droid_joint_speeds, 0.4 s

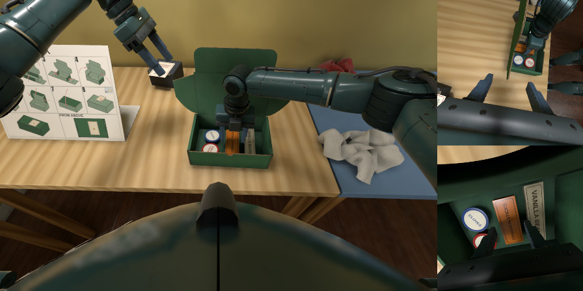R joints 80 16 -98 75 84 -77 64, 509 -47 49, -1 1 -100, -6 -100 -1, 57. L joints 86 26 -66 51 101 -95 -67, 601 148 255, -6 -49 -87, -100 9 2, 69. Torso joints 465. Base. Head 0 52. Camera 104 0 526, 62 0 -79, 0 -100 0

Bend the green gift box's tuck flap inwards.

[0.42, 0.04, 0.16, 0.17, 0.27, -0.43, -0.02, 0.48, 0.00, 0.00, 0.00, 0.00, 0.00, 0.00, 0.00, 0.37, -0.002, 0.000, 0.000, 0.000, 0.00, 0.00]
